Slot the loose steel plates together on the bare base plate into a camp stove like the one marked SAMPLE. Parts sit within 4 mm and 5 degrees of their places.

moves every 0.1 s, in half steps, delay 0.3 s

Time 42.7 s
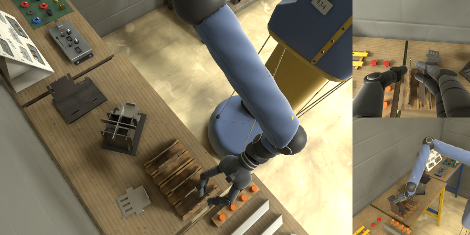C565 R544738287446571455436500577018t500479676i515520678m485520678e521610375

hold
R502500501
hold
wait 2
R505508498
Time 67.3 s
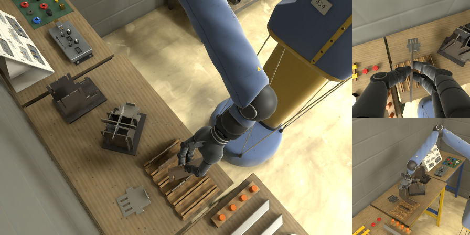C565 R523719309463590479473512596000t500490676i515511678m485511678e501592406

R450470536494558486500e489482537
R449474533494560486500e492478534
R449476531493560488500e488490534
R451478532493558488500m500481491e477508538
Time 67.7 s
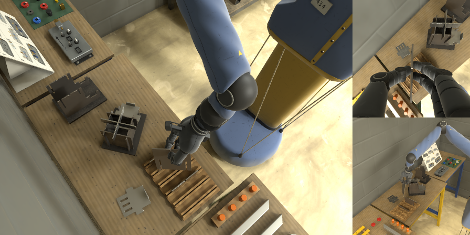C565 R510712317467594489517518597000t500490676i515510677m485511678e498586415

R451480532493558488500e472518540
R451482532493560488500e484502534
R452484530493560488500e492492531
R455482529492558489500e486500533
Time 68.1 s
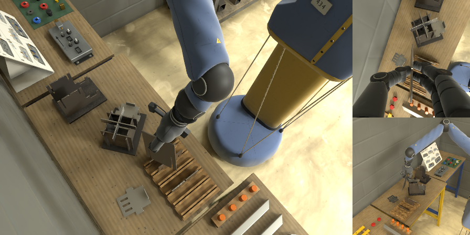C565 R499708324474596497558519579000t500490676i515510677m485511678e495584423

R455482529494558490500e477516538
R454484531494560488500e475526537
R451486532494560488500e475528539
R452488530494558490500e475528539
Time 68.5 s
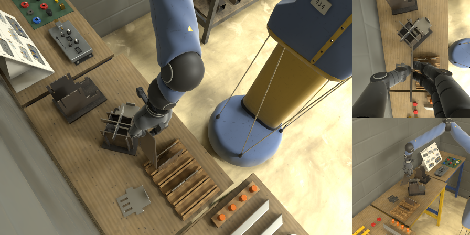C565 R488706331482598501588515546000t500490676i515510677m485511678e492583431

R455488529494558490500i500483493m500480490e483512534
R456488532494560488500e492500531
R457486530494560488500e488508534
R454488531494558488500e480526537
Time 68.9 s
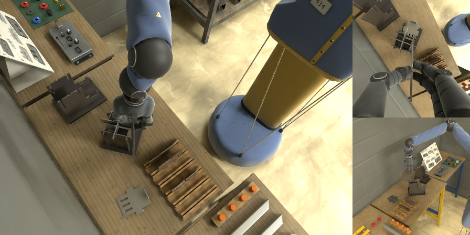C565 R477704337492600503600508504000t500490676i515510677m485511678e487588440

R451490532494558488500e477534538
R450492534497560488500e479536539
R453492533497560488500e480534537
R453490533497558488500e483528536
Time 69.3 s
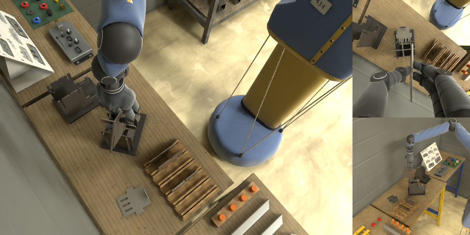C565 R468703344501600501592499461000t500490676i515510677m485511678e484589448

R451488532497558488500e491512533
R452492535497558488500e492512531
R450490536498560486500e487526536
R447492537496558485500e484536539
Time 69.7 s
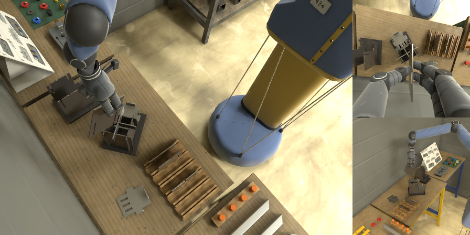C565 R458703350510599497570491429000t500490676i515510678m485511678e480595457

R446494538496558485500e484538537
R446494538499558484500e486538533
R443494539499558484500e487538531
R441494540498558481500e489538532
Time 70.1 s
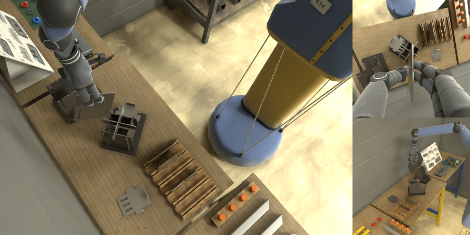C565 R445702358519598489527484405000t500490676i515511678m485511678e478599467

R439496544498558481500e491534529
R435496547498556481500e494522526
R432498549499556479500e495522520
R424500552497556479500e492532512
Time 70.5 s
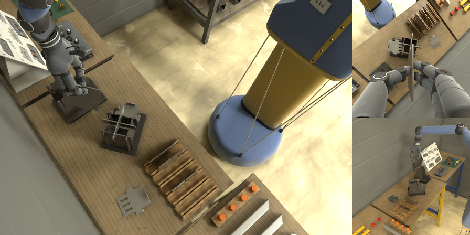C565 R432702366525595478483482403000t500490676i515511678m485511678e475606476

R418506556497554479500e491542505
R413514560498546481500e492538485
R419518557498534486500
R452508535499518493500
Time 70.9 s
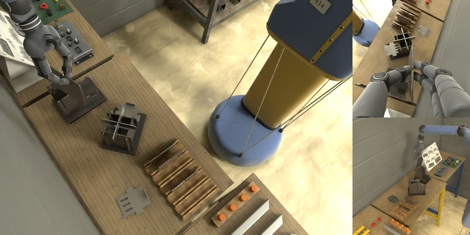C565 R419703375528591468447487416000t500490676i515511678m485511678e474611482

R488498512
hold
hold
R506494501
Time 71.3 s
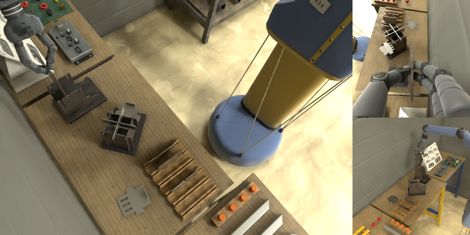C565 R400707387529586458423495436000t500490676i515511678m485510677e473617481

hold
R504498500
hold
R507494499
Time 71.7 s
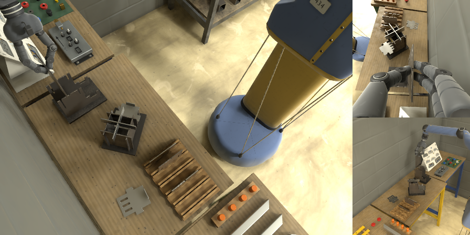C565 R401707387528586458423494436000t500490676i515511678m485510677e473617482

hold
Rt500521489
hold
R496502509
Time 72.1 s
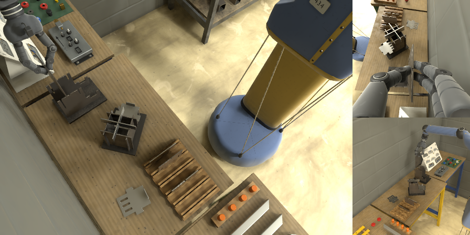C565 R400707387528586458423494436000t500490676i515511678m485510677e473617481

R477516520
R469524523
R480522515
R494514508
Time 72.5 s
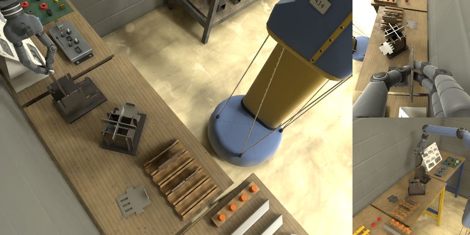C565 R400707387528586458423494436000t500490676i515511678m485510678e473617481

R501508507
R505504504
R505502503
R506500501
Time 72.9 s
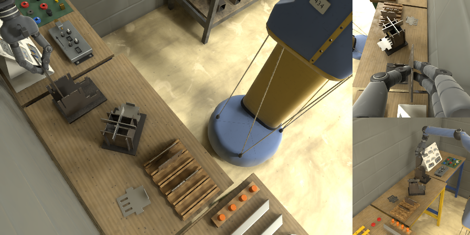C565 R394713391529586458423495436000t500490676i515511678m485510677e473620475

hold
hold
R508494502500502500500
hold
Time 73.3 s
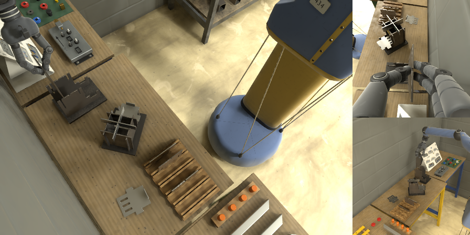C565 R394715391528586458423494436000t500490676i515511678m485510677e473621475

R507494503
R503500499
R498510490499502502500i500482491
R497526488
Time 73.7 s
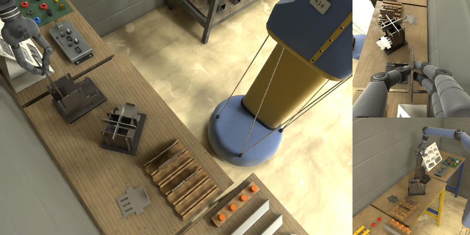C565 R394715391528586458423494437000t500490676i515511678m485510677e473621476

R500542496
R503550499
R504552500
R506548501e498536477
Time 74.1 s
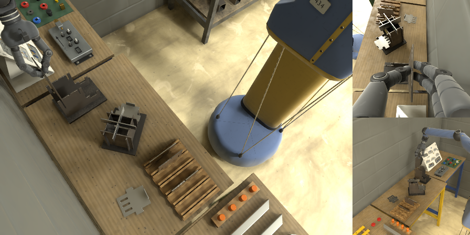C565 R393718389527587458422494437000t500490676i515511678m485510678e472624474

R508544502e497534479
R506534501e498532477
R506524501e500528473
R505516503e500524473
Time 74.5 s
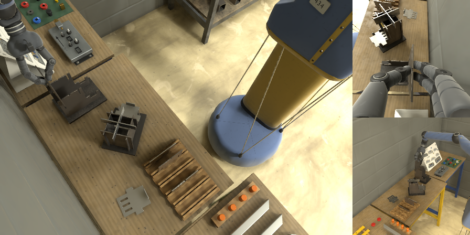C565 R392730389527586458422494437000t500490676i515511678m485510677e472630472

R505504503e499516475
R505504503e500516473
R506500501e500514473
Re500514471
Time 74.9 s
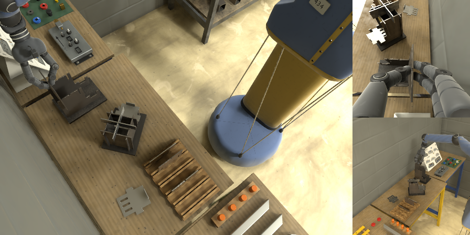C565 R392737389527586458422494437000t500490676i515511678m485510677e471634472

hold
hold
hold
hold
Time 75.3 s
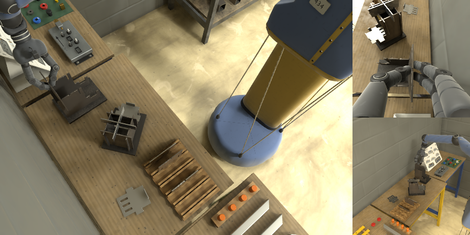C565 R392739389527587458422494437000t500490676i515511678m485510677e471635473

R505494503
R505494504
R505500504
R505506503
R506514501
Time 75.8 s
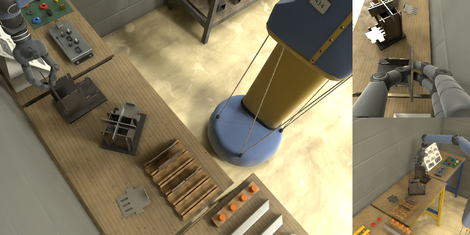C565 R392739389527587458422494437000t500490676i515511678m485510677e471635472

R506518501
R506530501
R506540501
R506546501
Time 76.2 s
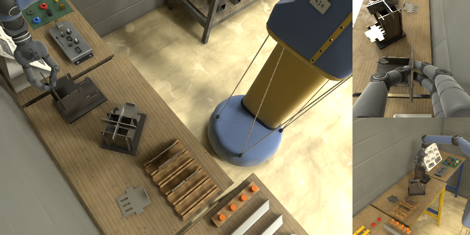C565 R392741389527587458422494437000t500490676i515511678m485510677e471636472

R505546503
R507540503
R505530503
R506518501
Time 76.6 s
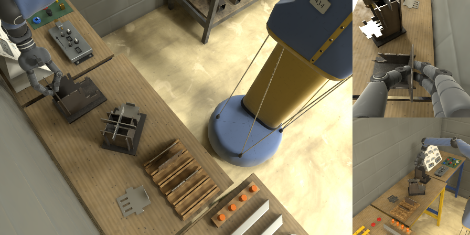C565 R392751389527587458422494437000t500490676i515511678m485510677e471642469

R506510501
hold
hold
hold
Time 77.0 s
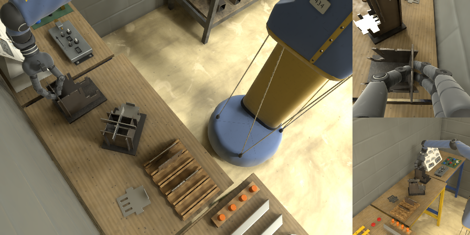C565 R392758389527587458422494437000t500490676i515510678m485510677e472647468

R506500501t500516492i500486494m500486494
Rt500506498i500495498m500495498
Rt500499500i500501500m500501500
Rt500498500i500502500m500502500
Rt500497500i500503500m500503500
Rt500496500i500504500m500504500
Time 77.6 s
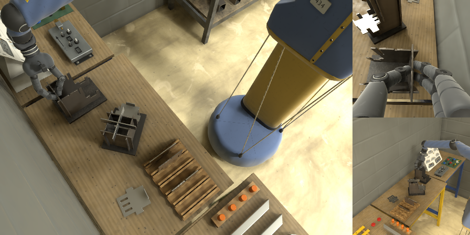C565 R392759389527587458422493437000t500489677i515511678m485511677e472648467

Rt500491500i500508500m500508500
Rt500493500i500506500m500506500
hold
hold
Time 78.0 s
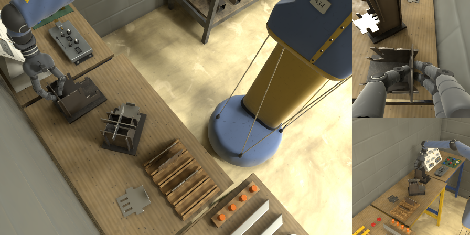C565 R392759389527587458422494437007t500485677i515515678m485514678e472648467

hold
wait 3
R507494503
hold
R508494502
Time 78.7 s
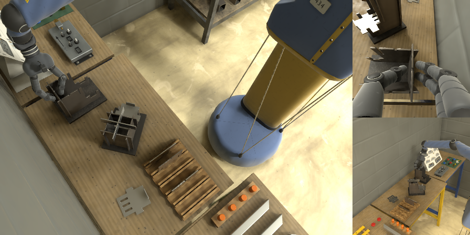C565 R392759389527587458422494437018t500479677i515520678m485519678e472648467

hold
hold
R508484502e501498485
R508468502
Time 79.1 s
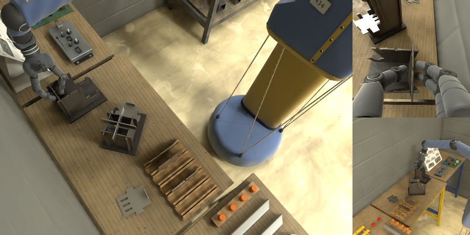C565 R392759389527587458422494437018t500479677i515520678m485519678e472648468

R505444503
R510430498499498502500
R535432474500488504500
R560442449502474510500
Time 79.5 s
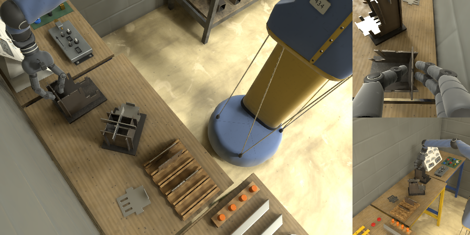C565 R393755389527587458422493437018t500479677i515520678m485519678e472645470

R576460430502462514500
R580474426501454516500e506462450
R580486426501448516500
R577488428501444516500
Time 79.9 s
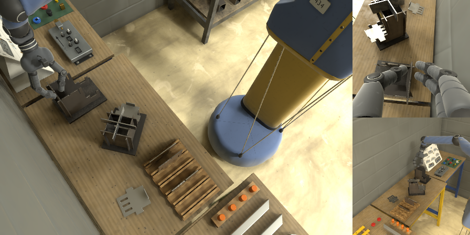C565 R398743384527588460429490431018t500479677i515520678m485519678e471636473

R572492433501444516500
R571494436501444516500
R566494441501444516500
R565496443499444515500e516486421
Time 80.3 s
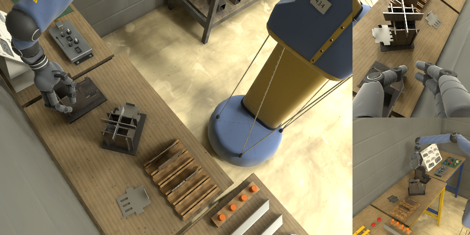C565 R414740369528591471460484410018t500479677i515520678m485519678e472627465

R561496443500444513500e518492417
R560498445501442512500e519504414
R560498445501442512500
R561502447501444512500
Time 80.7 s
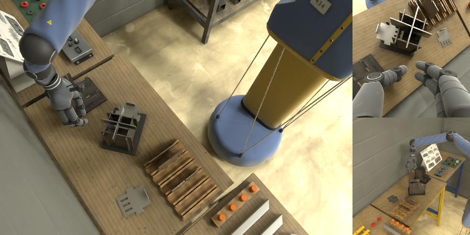C565 R429740354527595484507482402018t500479677i515520678m485519678e475621452

R559498446501444512500
R558502448504442511500e533496409
R559502446504442511500e533504414
R559504446503442508500
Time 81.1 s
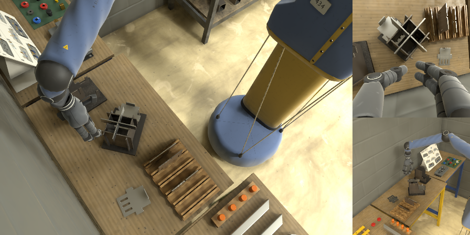C565 R440740343523597495548485414018t500479677i515520678m485519678e479618438

R558506448503442508500
R559506446503442508500
R562508445505444507500e543512416
R563510444505444507500
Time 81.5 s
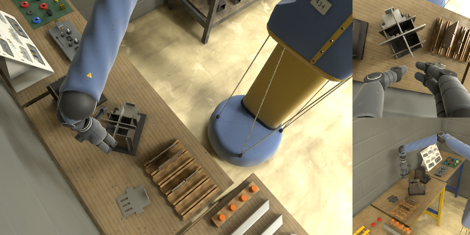C565 R452742332516599506581490441018t500479677i515520678m485519678e485616422

R563516444505442507500
R565518443506442505500
R569524440508442506500e562524408
R571530436508442506500e563536411
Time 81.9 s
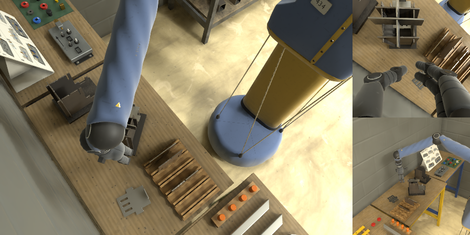C565 R464744320507599514598496480018t500479677i515520678m485519678e493615406

R572540437508446506500
R571550436509448504500
R564562442507458503500e570562420
R556572454505470503500e555582437
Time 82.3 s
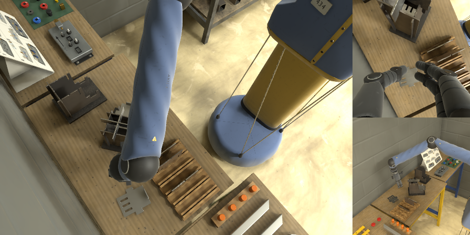C565 R477751307496598520598500522018t500479677i515520678m485519678e505617389

R536566471501484503500
R521554484499494502500
R510538494
R507526499
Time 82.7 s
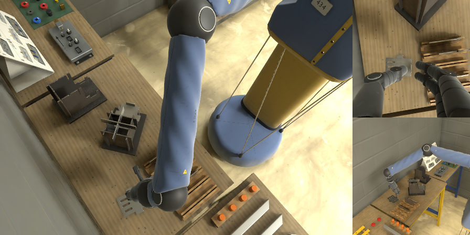C565 R488763296489597523589499546018t500479677i515520678m485519678e519627373

R504514500
R504510500
R504506500
R504504500
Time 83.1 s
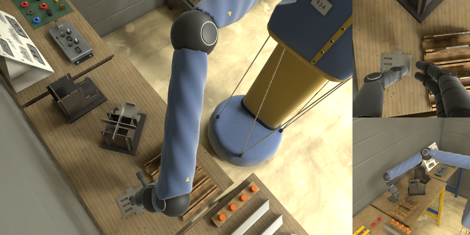C565 R491773294488597523587500549018t500479677i515520678m485519678e522635370

hold
hold
hold
hold
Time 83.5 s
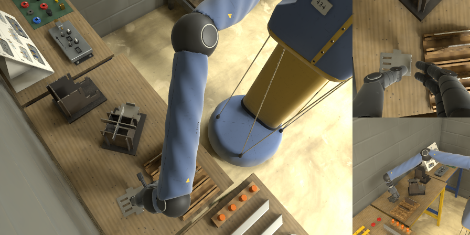C565 R491774294488597522587500549018t500479677i515520678m485519678e522637369

hold
R499498502
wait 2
R504496502
hold
R504498502
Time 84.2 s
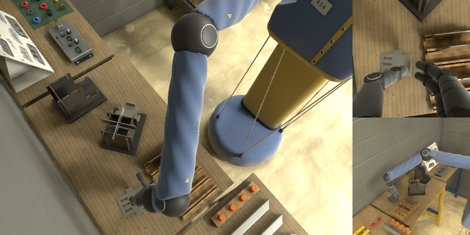C565 R491774294488597522587500549018t500479677i515520678m485519678e522637370

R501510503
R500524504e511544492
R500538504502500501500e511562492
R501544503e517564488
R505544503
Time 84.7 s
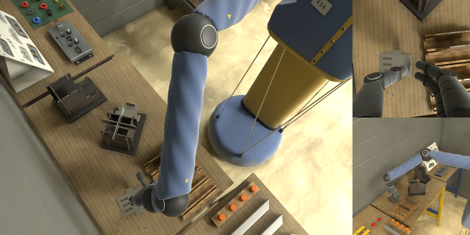C565 R490776294488597522587500549018t500479677i515520678m485519678e522638370

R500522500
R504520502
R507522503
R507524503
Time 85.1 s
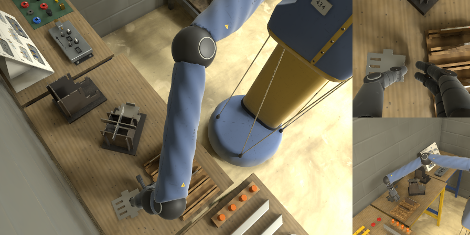C565 R490784294487596523588500548018t500479676i515520678m485519678e523647369

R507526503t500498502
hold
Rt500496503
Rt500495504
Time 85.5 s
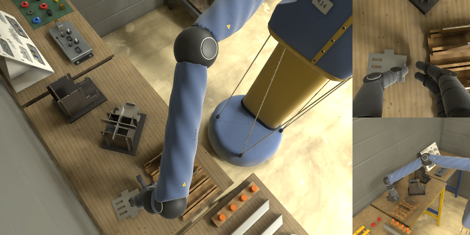C565 R489785294486596522588502548016t500481675i515520678m485519678e524648368

Rt500494504
R510522507
R510512507t500493504
R510498507t500492505
R509476504
R504454502
R490444493502500496500t500499500
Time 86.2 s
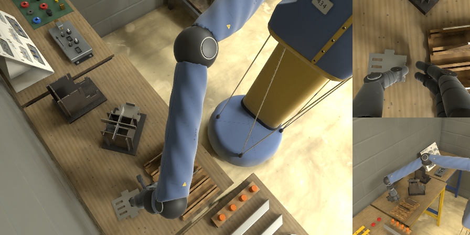C565 R489784294485596522588502548016t500481676i515520678m485519678e523648369

R484458488503500495500t500503498
R486508489t500504497
R495554493501500498500
R498564499501502498500t500502499
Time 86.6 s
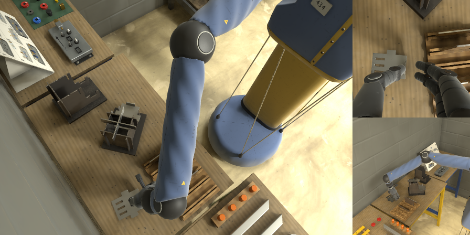C565 R489778293487596523587500549023t500474680i515520678m485519678e522643369

R500548500
R501530503
R505520503
R505512503
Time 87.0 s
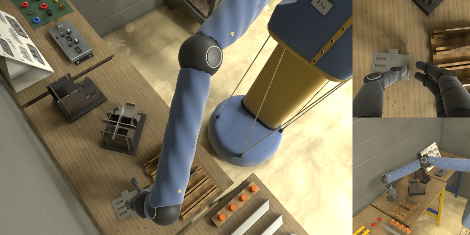C565 R487785292491597524588497548019t500478677i515520678m485519678e528653365

R505512503
R507514503
R507514503t500498501
hold
